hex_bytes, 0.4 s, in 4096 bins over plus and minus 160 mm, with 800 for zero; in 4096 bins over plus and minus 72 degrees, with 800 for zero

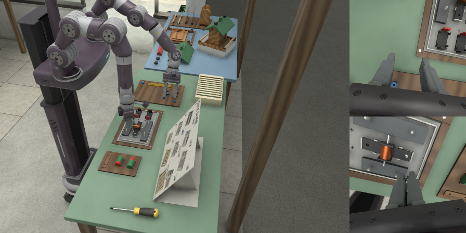R -187 985 1036, -1 100 -1, 27 -1 -96, 8. L 18 960 1266, -7 91 -42, -99 0 16, 48. Base. Camera 1074, 3 66 75, 100 -5 0

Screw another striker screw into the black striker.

8E770D80F7F880C2D3ED98008008008008008007C5800800800
